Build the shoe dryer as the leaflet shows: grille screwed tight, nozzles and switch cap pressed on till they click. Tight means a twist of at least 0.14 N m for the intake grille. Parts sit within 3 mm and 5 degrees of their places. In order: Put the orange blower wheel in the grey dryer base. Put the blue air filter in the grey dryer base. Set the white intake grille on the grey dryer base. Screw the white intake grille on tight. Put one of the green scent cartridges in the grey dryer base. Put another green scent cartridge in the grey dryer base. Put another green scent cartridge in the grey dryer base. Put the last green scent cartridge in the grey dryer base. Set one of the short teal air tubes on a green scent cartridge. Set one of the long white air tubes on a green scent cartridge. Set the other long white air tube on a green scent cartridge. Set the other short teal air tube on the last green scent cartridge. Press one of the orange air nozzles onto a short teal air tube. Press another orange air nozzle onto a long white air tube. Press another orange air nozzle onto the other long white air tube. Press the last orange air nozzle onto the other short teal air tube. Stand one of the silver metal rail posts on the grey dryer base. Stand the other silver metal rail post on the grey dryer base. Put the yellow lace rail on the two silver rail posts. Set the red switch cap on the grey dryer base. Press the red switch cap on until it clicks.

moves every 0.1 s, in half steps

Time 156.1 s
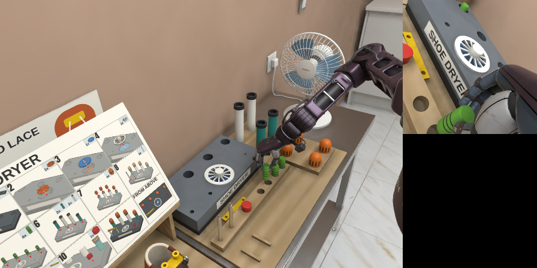C535 R539671447499600500402499519017t513524604i520554605m505555605r492534549l482534544e617598469

R419446502500508500500
R406454504500508500500
R402458504500510500500r500501499l500501499
R404464504500510500500
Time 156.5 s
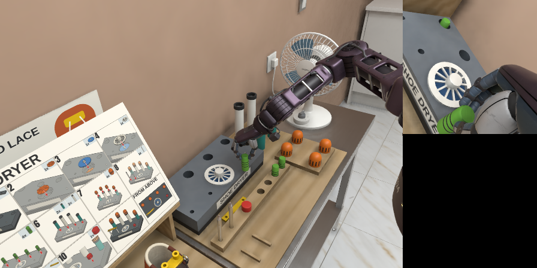C535 R521661448500600500403500525017t513524604i520554605m505555605r492535548l482535543e602595469

R400470505502510500500
R400484505502510500500e409486473
R398494505500510502500e406492465
R398500505500510502500e409498459
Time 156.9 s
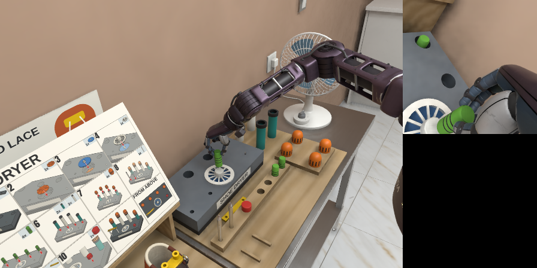C535 R499657449500600500405500532017t513524604i520554605m505555605r492535547l481535542e582592463

R400506505502510500500
R406512504502508502500
R413520503502508502500
R448528502
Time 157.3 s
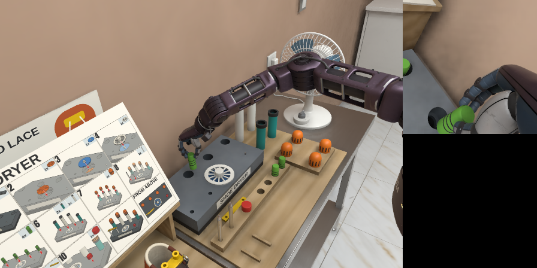C535 R478660450501600500408501538017t513524604i520554605m505555605r492535547l481535542e563595451

R482532501
R500520502
R504506499500500502500
hold
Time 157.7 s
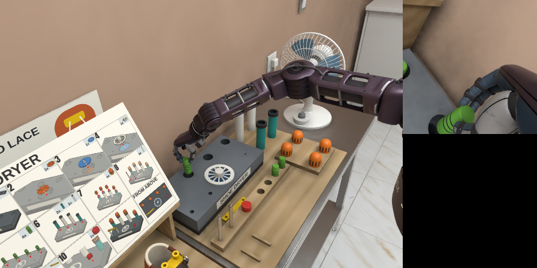C535 R475664451500600500408500539017t513524604i520554605m505555605r492535547l481535542e561599449

R500500498
hold
hold
hold
Rt502514496m499494498r500501499
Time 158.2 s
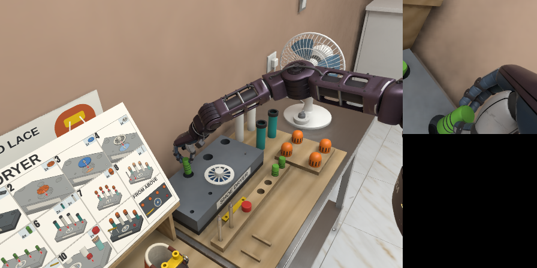C535 R475664451500600500408500539017t513524604i520554605m505555605r492535547l481535542e561599449

R504498497
R506498497
hold
hold
hold
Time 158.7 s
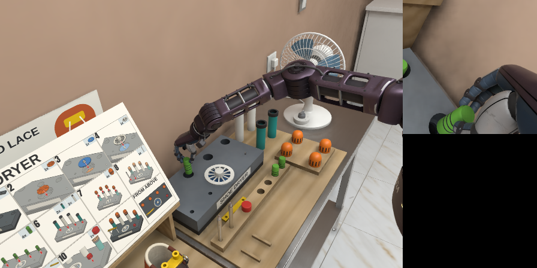C535 R476664451500600500408500539017t513525604i520554605m504555605r492536547l481536542e561599449

R501506496501500506500
R503514493499500510500
R503528493499500508500
R503536495e495514495
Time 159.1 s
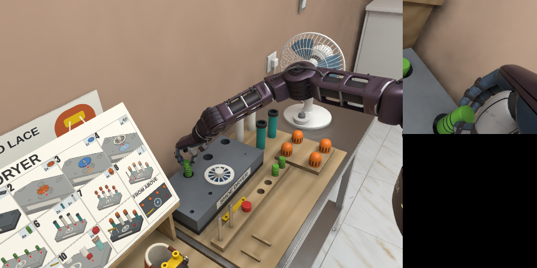C535 R476668450495600500408496539017t513525604i520554605m504555605r492536546l481536542e562601450

R502534498e495514493
R500526498
R502518498
R502514498
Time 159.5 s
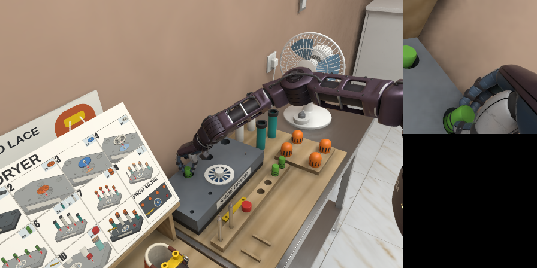C535 R476674450495600500408496539017t513525604i520554605m504555605r492536546l481536542e561604449

R502514498
R502514498
R502508498
hold
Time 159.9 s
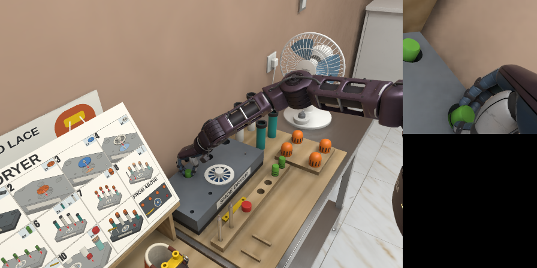C535 R476677450495600500408496539017t513525604i520554605m504555605r492536546l481536542e561606448

hold
Rt501510498i499494498m500495499
Rt500503499i500498499m500498499
Rt500499500i500501500m500501500
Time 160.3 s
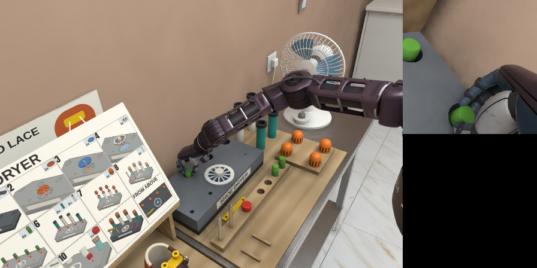C535 R476677450495600500408496539018t513524604i520554605m504555605r492536546l481536542e561606448

Rt500497500i500504500m500504500
Rt500496500i500505500m500505500
Rt500494500i500507500m500506500r500499503l500499503
Rt500496500i500505500m501503500l501497503
